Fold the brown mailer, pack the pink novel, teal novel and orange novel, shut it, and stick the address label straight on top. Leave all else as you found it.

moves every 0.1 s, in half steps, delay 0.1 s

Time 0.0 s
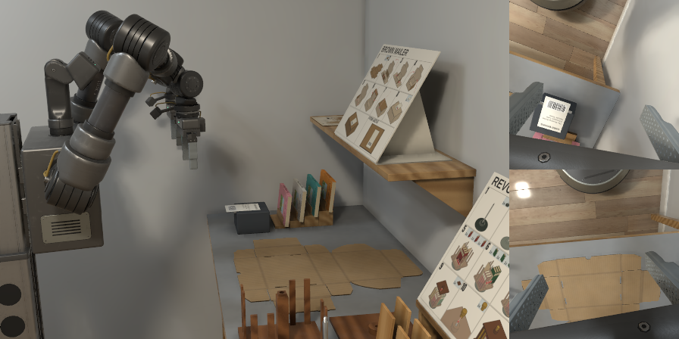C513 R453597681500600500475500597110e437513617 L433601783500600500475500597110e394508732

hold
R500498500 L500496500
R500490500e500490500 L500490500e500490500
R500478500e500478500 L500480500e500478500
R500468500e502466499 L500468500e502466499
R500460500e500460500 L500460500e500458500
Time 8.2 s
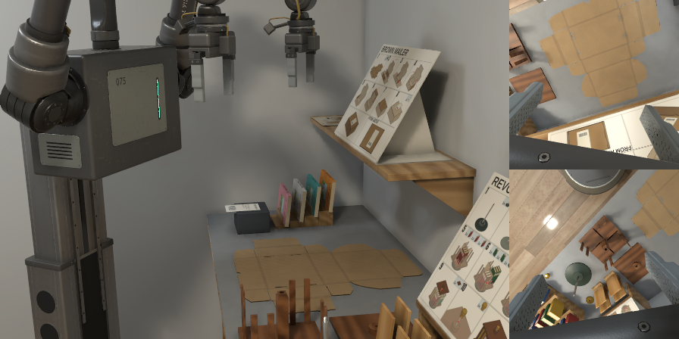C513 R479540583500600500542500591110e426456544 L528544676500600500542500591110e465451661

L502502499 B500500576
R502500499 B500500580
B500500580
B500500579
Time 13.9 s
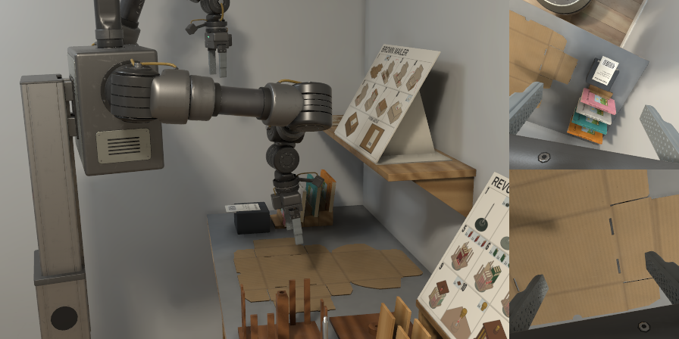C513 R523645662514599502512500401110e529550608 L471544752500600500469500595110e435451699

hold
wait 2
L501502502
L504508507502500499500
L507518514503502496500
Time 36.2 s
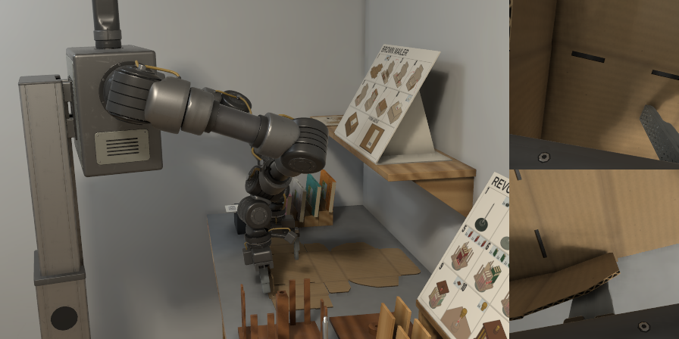C513 R504675641511599502511501401000e526570599 L511677699502600500599498511109e482570739

R547502539504500516500
R538502548503500514500
R525502553503500514500
R514502549503500514500
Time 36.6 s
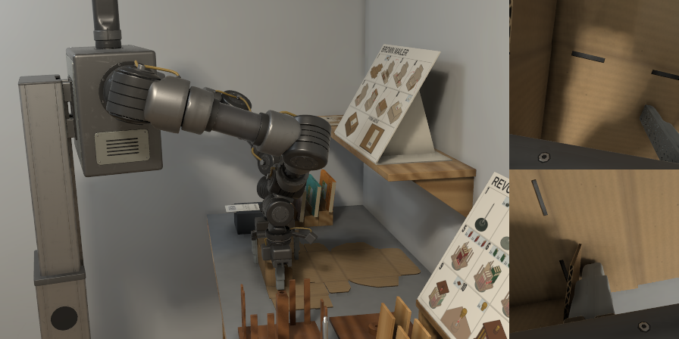C513 R513675648500600504511504401000e527568598 L511677699502600501599498511109e482570739

R505502545502500513500
R496500540504500512500
R490502537503500510500
R485502532503500510500
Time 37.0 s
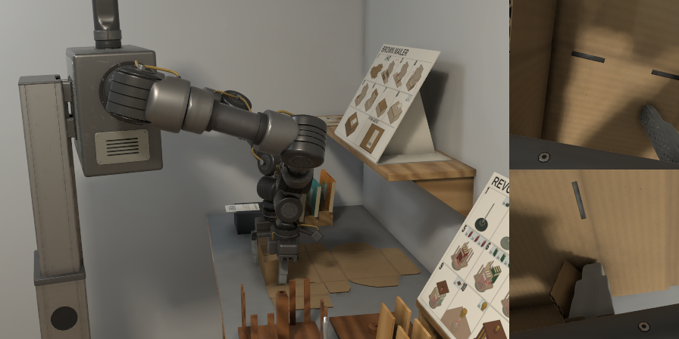C513 R513675657491599506510507401000e525569604 L511677699502600500599498511109e482570739

R479502529
R476502523500500504500e494500523
R476502519
R484502513
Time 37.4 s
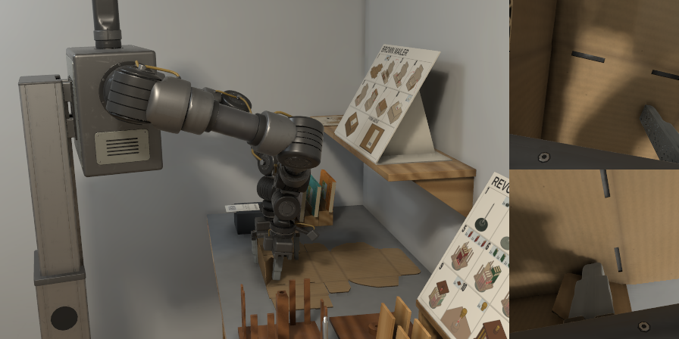C513 R509675662486599507510508401000e524570608 L511677699502600500599498511109e482570739

R488502508
R497502504
R520502503505500497500
R546498501511500495500
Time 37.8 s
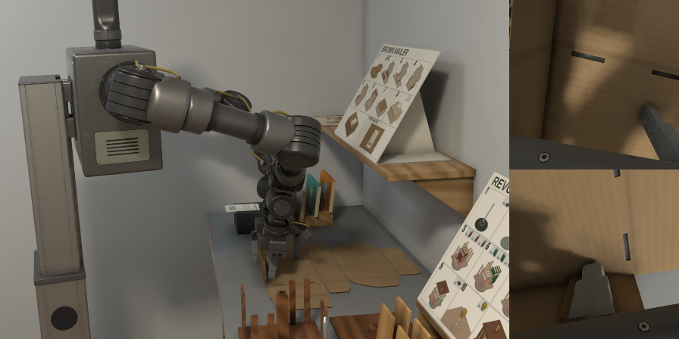C513 R506675664486599507510508401000e523570610 L511677699502600500599498511109e482570739

R577492488512502487500
R595488471509502482500
R594486452502500481500
R589486432495500485500
